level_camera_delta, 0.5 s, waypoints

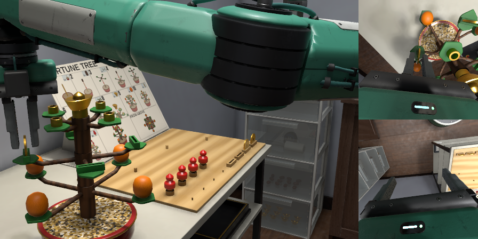R 390 88 1368, 0 100 0, -42 0 -91, 110. L -244 204 594, 0 100 0, 94 0 35, 18. Base. Camera 431, 0 28 96, 100 1 0

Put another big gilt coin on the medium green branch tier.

R500500500 L497446518500506500500
